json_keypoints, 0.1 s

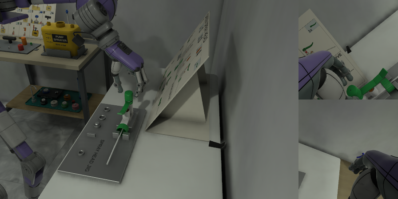R 520 -184 417, 0 0 -100, 100 0 0, 96, tips 15 -12 123, 21 106 124, 4 106 125, -13 107 122. L 590 172 120, 0 0 -100, -97 -23 0, 33, tips 18 -23 124, 24 -73 126, 6 -70 125, -10 -42 59. Camera 950 -343 508, -41 72 -56, 86 51 3
{"right": {"points": [519.9, -184.2, 537.0, 462.1, -184.2, 416.9, 578.1, -184.3, 417.1], "thumb": [14.9, -12.0, 123.1], "index": [21.1, 105.6, 124.2], "middle": [3.9, 106.3, 125.3], "ring": [-12.6, 106.7, 121.6]}, "left": {"points": [590.2, 171.4, 240.4, 564.4, 165.6, 120.3, 616.4, 177.8, 120.4], "thumb": [18.4, -23.1, 124.3], "index": [23.8, -72.6, 125.6], "middle": [5.8, -70.3, 124.7], "ring": [-10.3, -41.8, 58.9]}}

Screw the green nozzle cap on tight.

{"right": {"points": [519.8, -184.4, 536.8, 461.9, -184.4, 416.7, 577.9, -184.5, 416.8]}, "left": {"points": [578.1, 170.1, 271.6, 550.7, 163.0, 151.6, 605.8, 177.7, 151.7], "thumb": [16.4, -20.6, 124.3], "index": [23.8, -73.1, 125.6], "middle": [6.3, -72.7, 125.1], "ring": [-10.3, -40.1, 64.3]}}
